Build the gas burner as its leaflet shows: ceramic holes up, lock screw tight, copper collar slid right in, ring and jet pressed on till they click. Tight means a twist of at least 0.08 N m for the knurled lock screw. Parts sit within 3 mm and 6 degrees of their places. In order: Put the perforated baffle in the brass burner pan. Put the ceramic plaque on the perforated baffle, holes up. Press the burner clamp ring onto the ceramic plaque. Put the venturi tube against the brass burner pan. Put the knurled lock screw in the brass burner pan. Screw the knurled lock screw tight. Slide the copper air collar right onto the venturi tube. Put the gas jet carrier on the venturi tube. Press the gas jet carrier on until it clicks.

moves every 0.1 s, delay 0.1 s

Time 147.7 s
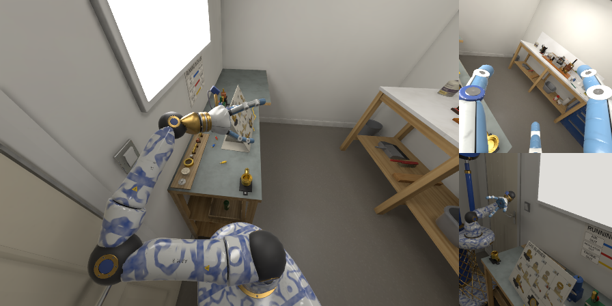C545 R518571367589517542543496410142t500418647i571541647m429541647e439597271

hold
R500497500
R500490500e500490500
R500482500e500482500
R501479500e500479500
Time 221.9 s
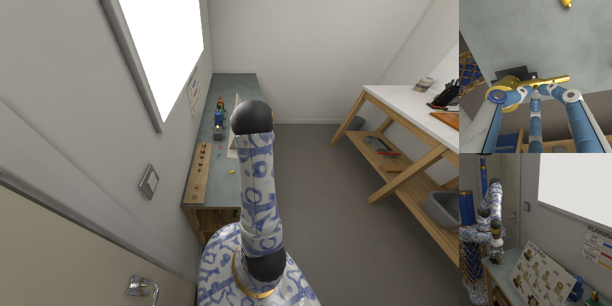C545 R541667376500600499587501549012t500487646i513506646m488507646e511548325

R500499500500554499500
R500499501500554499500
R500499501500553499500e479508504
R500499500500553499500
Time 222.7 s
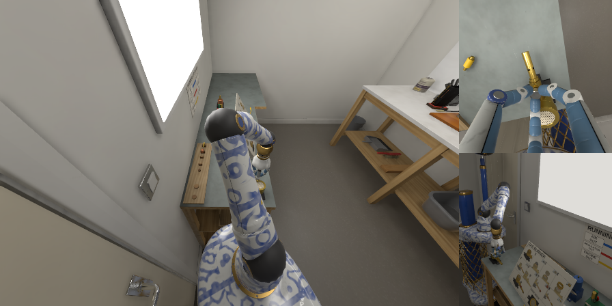C546 R541667376500600499552499415012t500487645i512507646m487507646e496556329

R500499500500511500500
hold
hold
Rt500507497i489496495m510494495
R500499501500496500500t500499500i499500500m501500500
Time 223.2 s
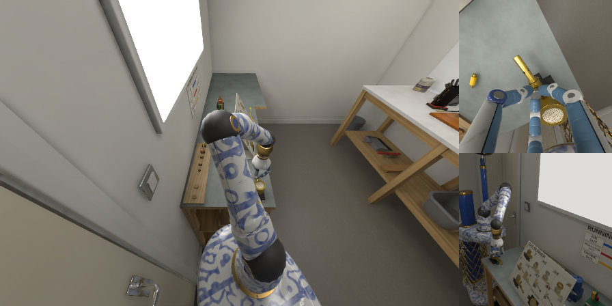C546 R541667376500600499544499410012t500487645i513507646m487507646e495556329

R500498501500477500500i501500500m499500500
R500497500500456500500t500498500i501500500m499500500
R500497500500447501500t500498499i502500499m499501499
R501497500500446501500t500498500
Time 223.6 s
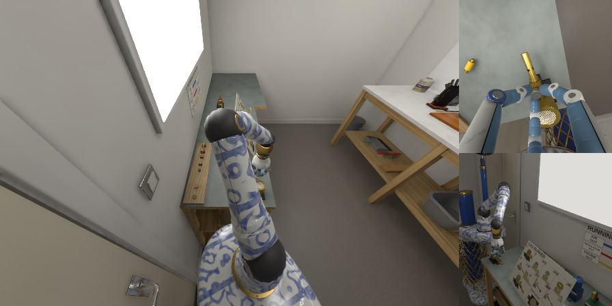C545 R541666376500600499579499438016t500485646i514508646m484508647e500552327

R501498500500446501500
R500499500500447501500
R500500500500447501500t500498500i501501500m499501500e514494497
R500500500500446501500t500498501i501501501
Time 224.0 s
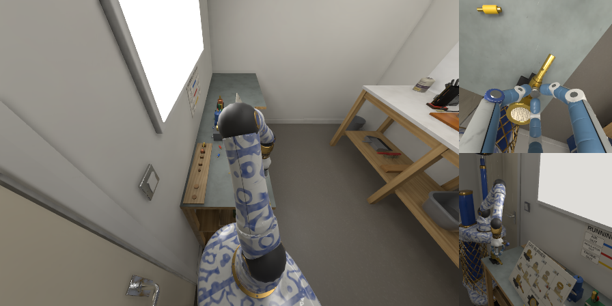C545 R541666376500600499596500527019t500483646i515509645m484509646e508549326

R500500500500446501500t500498501i501501501
R500499500500446501500t500498501i501501501
R500499500500447501500
R500500500500446501500
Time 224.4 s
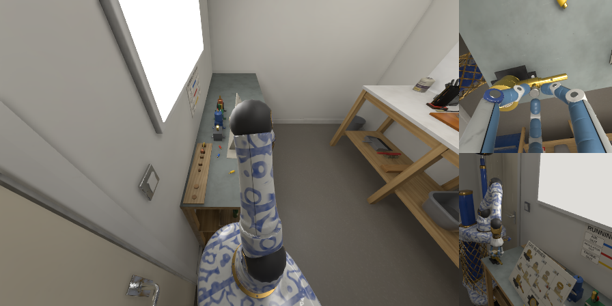C545 R541666376500600499554501584022t500481647i517510646m483509646e515547324

R500500500500446500500i501500500
R500500500500446500500
R500499500500446501500
R500499500500447501500
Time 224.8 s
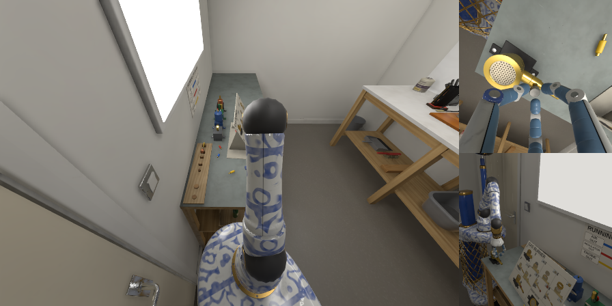C545 R541666376500600499474501596023t500480647i517510647m483509646e522545322

R500500499499447501500
R500500500499447500500
R500500500500446501500
R500500500500446501500
